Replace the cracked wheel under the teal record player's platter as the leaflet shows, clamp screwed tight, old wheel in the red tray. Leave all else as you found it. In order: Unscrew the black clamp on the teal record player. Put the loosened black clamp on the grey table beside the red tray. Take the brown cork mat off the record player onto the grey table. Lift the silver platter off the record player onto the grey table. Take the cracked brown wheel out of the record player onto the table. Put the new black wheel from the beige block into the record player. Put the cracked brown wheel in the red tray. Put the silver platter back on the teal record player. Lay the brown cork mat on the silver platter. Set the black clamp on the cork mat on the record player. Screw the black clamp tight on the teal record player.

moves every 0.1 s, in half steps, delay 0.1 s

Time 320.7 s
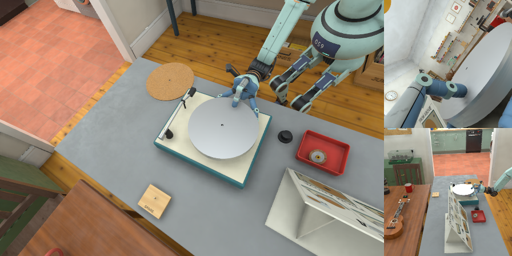C560 R515617333449471419484596475136t500522616i586560632m417559633e588564413

R500510497501500498500
R498510499501500498500
R498506499501500498500
R498504499504500498500
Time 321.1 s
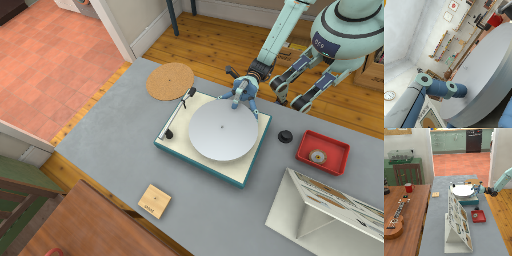C560 R515620333448474419486596478136t500522616i586560632m417559633e588564413

R500504497504500498500
R500506497503500497500
R500506497503500497500
R498504499504500498500
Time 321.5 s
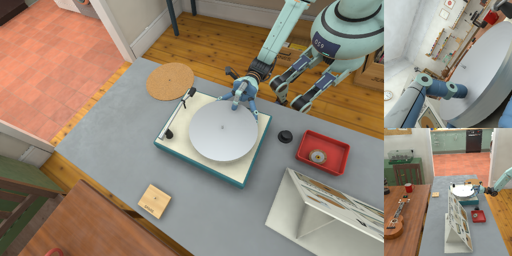C560 R515622333447478418489598481137t500522615i586560631m417559633e588563413

R498502499504500498500
R498504499503500497500
R498506499503500497500
R500508497503500497500
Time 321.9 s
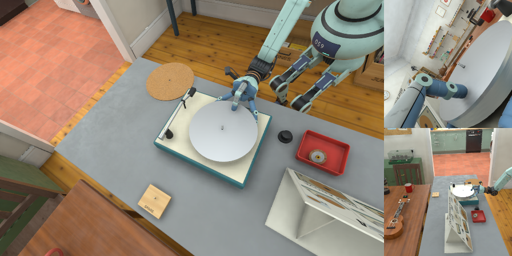C560 R514622332447482417490598485136t500522615i586559632m417559633e589562414

R500510497504500498500
R498512499504500498500
hold
hold
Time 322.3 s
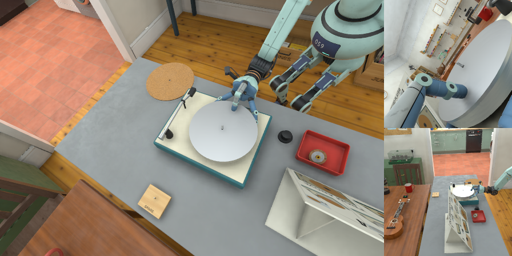C560 R514623332447485417491599488135t500522615i586558632m417557634e589561414

Rt500502499
Rt500479522
Rt500484514i495490507
R500504497t500483512i496493505
Rt500483507
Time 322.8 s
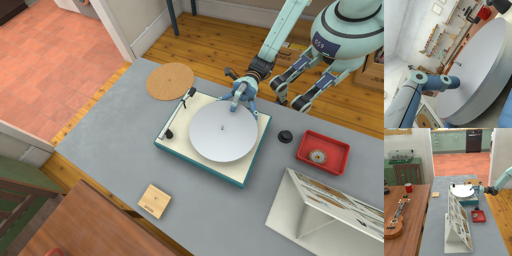C560 R514624332447486417492599488120t500508631i585551636m417550637e589562414

Rt500482507i496496503m505497503
Rt500481506m505497503
Rt500481504
Rt500481504i495496504
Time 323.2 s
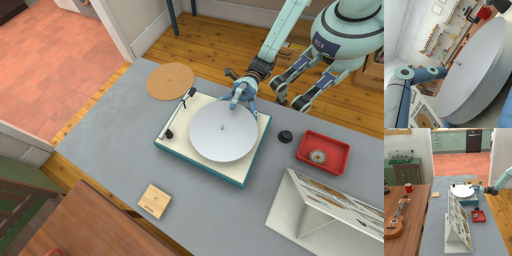C560 R514625332447486416492599488122t500487638i585551636m418549637e589562414

Rt500481502
hold
hold
R502498501500500500500
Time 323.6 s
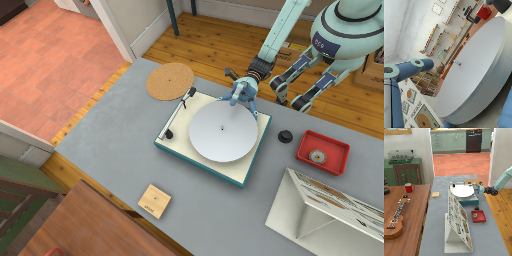C560 R514625332447486416492599488137t500465642i585550636m419549637e589562414

R505498507
R507500511501500498500
R510498513
R510498516
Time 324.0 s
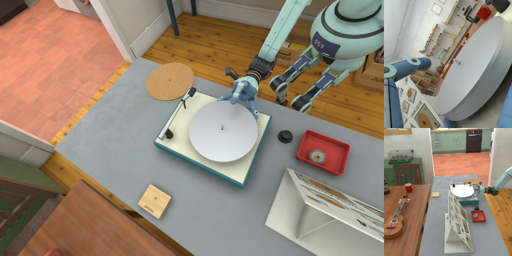C560 R515625333447486416493599488135t500462641i583549638m421549639e589561414

R511498518t500500498
R514496520503500500500i500498501m500498500
R516494524m499498500
R518492528501500498500
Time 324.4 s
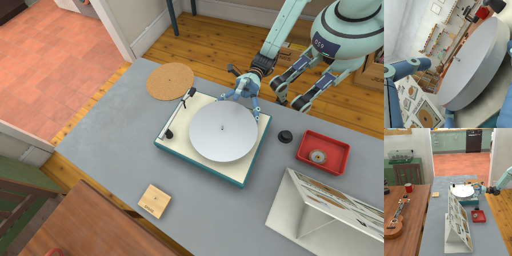C560 R518625337447487416493599489133t500463640i582549639m422549639e589558416

R516496527503500497500t500498501i498499501m501499501
R511500515t500493504
Rt500491505
Rt500491504
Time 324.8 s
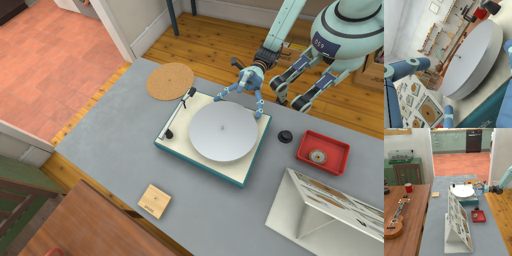C560 R521623342446489416494599491133t500460641i580547640m422547640e591554418

Rt500494502
Rt500496501
hold
hold
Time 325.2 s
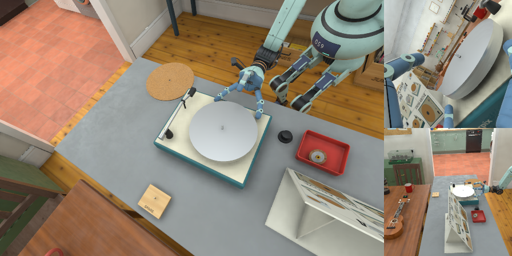C560 R521624342446489416494599491139t500450645i580547640m423547640e591554418

R500502500t500501500
Rt500501500
hold
hold
R503494524504500501500t500493501i490493506m504496505
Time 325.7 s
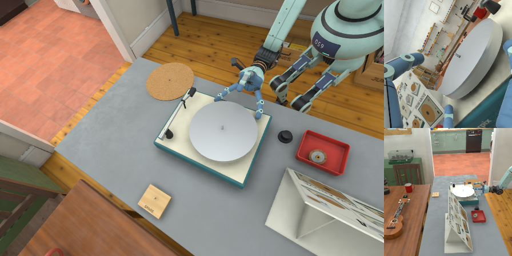C560 R521624342446489416494599491139t500450645i580547640m423547640e590554418

R507490553507500501500
R508484580510500503500i491494505m505495505
R506484595513500506500t500497500i493496502m509494503
R492492604516500511500i487493501m510494502
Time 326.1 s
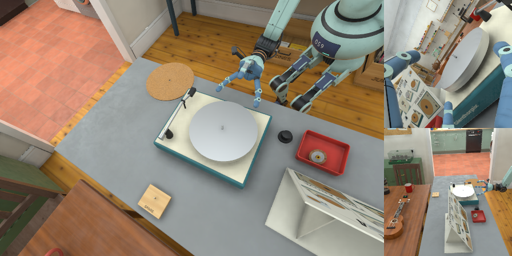C560 R522622355446493416492600497132t500444646i570540646m427543645e591549424

R473502608520500517500t500490501i488493501m510494501
R454514600523500522500t500487500i489494500m511493500
R441524594525498526500i490494500m510494500
R433530590525498529500i490494500m510494500
